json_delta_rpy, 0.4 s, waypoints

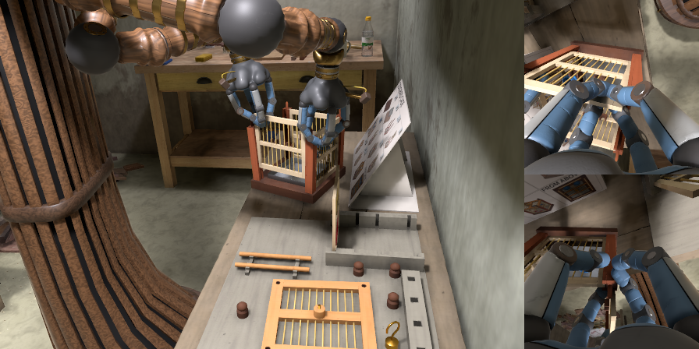R 633 36 203, -8 4 -100, -96 -28 7, 10, tips 0 -17 174, 12 1 173, 0 12 173, -43 28 182. L 457 128 231, 21 -10 -97, -93 -34 -16, 0, tips 0 0 174, 8 -4 178, 3 -15 180, -7 -11 174. Camera 584 -1123 673, -9 89 -44, 100 7 -7

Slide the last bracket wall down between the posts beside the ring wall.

{"right": {"position": {"x": 10.9, "y": -5.9, "z": 0.3}, "rotation": {"roll": -0.6, "pitch": -1.1, "yaw": -1.2}, "grip": 0.00, "thumb": {"thumb_x": 0.0, "thumb_y": 9.8, "thumb_z": -6.0}, "index": {"index_x": -15.0, "index_y": -1.0, "index_z": -10.6}, "middle": {"middle_x": -2.0, "middle_y": -13.5, "middle_z": -9.7}, "ring": {"ring_x": 52.7, "ring_y": -27.7, "ring_z": -25.5}}, "left": {"position": {"x": -9.0, "y": 4.9, "z": 1.7}, "rotation": {"roll": 0.2, "pitch": 0.7, "yaw": -0.2}, "thumb": {"thumb_x": 0.0, "thumb_y": -22.4, "thumb_z": -18.8}, "index": {"index_x": -40.0, "index_y": 3.2, "index_z": -35.5}, "middle": {"middle_x": -2.7, "middle_y": 46.8, "middle_z": -38.5}, "ring": {"ring_x": 31.4, "ring_y": 10.4, "ring_z": -27.7}}}
